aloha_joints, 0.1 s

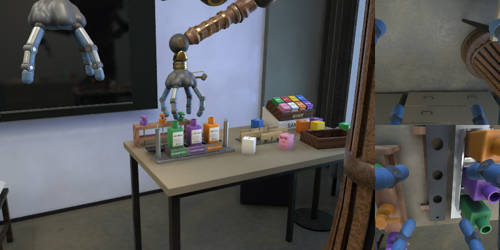R joints 54 67 -118 87 71 -65 -54, 615 -305 155, -8 5 -100, -12 99 6, 123, tips 0 -71 179, 72 0 179, 0 71 179, -71 0 179. L joints -50 57 86 104 -58 -100 48, 651 266 359, 0 0 -100, 13 -99 0, 195, tips 0 110 179, 110 0 179, 0 -110 179, -110 0 179. Torso joints 653. Base. Camera -4 834 418, 45 -86 -24, -89 -46 0
[-0.878, 0.996, 1.508, 1.819, -1.013, -1.754, 0.831, 1.00, 0.000, 0.110, 0.179, 0.110, 0.000, 0.179, 0.000, -0.110, 0.179, -0.110, 0.000, 0.179, 0.941, 1.172, -2.055, 1.527, 1.239, -1.128, -0.945, 0.63, 0.000, -0.071, 0.179, 0.072, 0.000, 0.179, 0.000, 0.071, 0.179, -0.071, 0.000, 0.179, 0.653, 0.000, 0.000, 0.000]

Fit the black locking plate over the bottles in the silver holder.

[-0.879, 0.997, 1.507, 1.821, -1.015, -1.756, 0.831, 1.00, 0.000, 0.110, 0.179, 0.110, 0.000, 0.179, 0.000, -0.110, 0.179, -0.110, 0.000, 0.179, 0.902, 1.125, -2.077, 1.431, 1.229, -1.070, -0.974, 0.63, 0.000, -0.072, 0.179, 0.072, 0.000, 0.179, 0.000, 0.072, 0.179, -0.071, 0.000, 0.179, 0.652, 0.000, 0.000, 0.000]
